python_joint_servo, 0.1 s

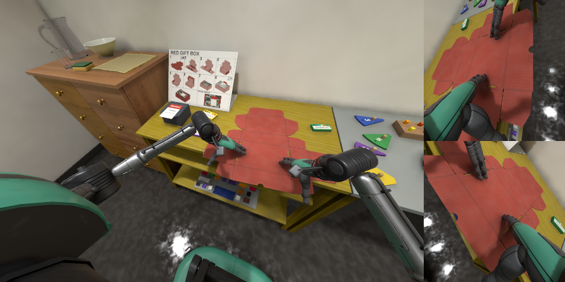R joints 29 28 -30 115 30 -91 13, 461 -122 734, -23 -13 -97, 86 43 -26, 96, tips 15 -12 123, 28 142 98, 1 159 95, -15 144 99, -38 123 85. L joints 39 42 -39 109 51 -79 -3, 480 153 732, -16 17 -97, -69 68 24, 96, tips 15 12 123, 27 -143 97, 8 -158 96, -18 -147 96, -39 -125 83. Torso joints 180. Base. Camera 169 33 1222, 60 30 -74, 37 -92 -8
right.servo_j([0.514, 0.489, -0.526, 2.000, 0.524, -1.593, 0.218])
right.gripper.move(0.096)
right.move_thumb(0.015, -0.012, 0.123)
right.move_index(0.028, 0.142, 0.098)
right.move_middle(0.001, 0.159, 0.095)
right.move_ring(-0.015, 0.144, 0.099)
right.move_little(-0.038, 0.123, 0.085)
left.servo_j([0.684, 0.731, -0.673, 1.905, 0.882, -1.374, -0.044])
left.gripper.move(0.096)
left.move_thumb(0.015, 0.012, 0.123)
left.move_index(0.027, -0.143, 0.097)
left.move_middle(0.008, -0.158, 0.096)
left.move_ring(-0.018, -0.147, 0.096)
left.move_little(-0.039, -0.125, 0.083)
torso.move(0.180)
base.move(0.000, 0.000, 0.000)

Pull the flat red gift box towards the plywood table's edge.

right.servo_j([0.451, 0.513, -0.524, 2.083, 0.510, -1.619, 0.267])
right.move_index(0.027, 0.143, 0.097)
right.move_middle(0.000, 0.149, 0.107)
right.move_ring(-0.016, 0.146, 0.096)
right.move_little(-0.038, 0.124, 0.085)
left.servo_j([0.659, 0.758, -0.680, 1.955, 0.895, -1.399, -0.046])
left.move_index(0.027, -0.147, 0.093)
left.move_middle(0.007, -0.148, 0.107)
left.move_ring(-0.018, -0.148, 0.094)
left.move_little(-0.039, -0.126, 0.082)
